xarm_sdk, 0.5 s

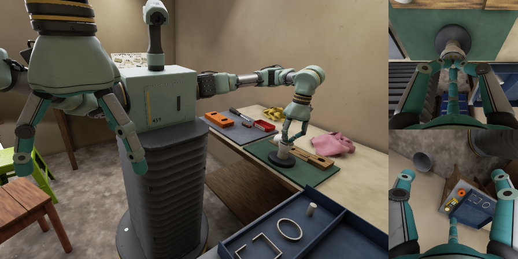R 443 -276 334, 0 0 -100, 0 100 0, 142, tips 0 -82 147, 71 41 147, -71 41 147. L 377 404 121, 0 -12 -99, 87 49 -5, 7, tips 0 11 146, 10 -6 146, -10 -6 146. Base. Camera 715 -288 489, -74 50 -46, 55 83 3
right.set_servo_cartesian([442.9, -275.6, 333.8, 180.0, -0.1, -180.0])
right.set_gripper_position(850)
right.move_thumb(0.0, -81.8, 146.7)
right.move_index(70.7, 40.8, 146.7)
right.move_middle(-70.7, 40.8, 146.7)
left.set_servo_cartesian([376.6, 403.6, 120.9, -176.9, 6.0, 119.4])
left.set_gripper_position(41)
left.move_thumb(0.0, 10.9, 146.3)
left.move_index(9.7, -6.0, 146.0)
left.move_middle(-10.2, -5.9, 146.2)
base.move(0.0, 0.0, 0.0)

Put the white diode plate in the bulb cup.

right.set_servo_cartesian([442.8, -275.4, 333.8, 180.0, -0.1, -180.0])
left.set_servo_cartesian([376.3, 404.1, 112.0, -180.5, 0.6, 119.2])
left.set_gripper_position(0)
left.move_thumb(0.0, 3.3, 142.4)
left.move_index(0.1, -0.1, 140.3)
left.move_middle(-0.1, 0.8, 140.3)
base.move(0.1, 0.0, 0.0)
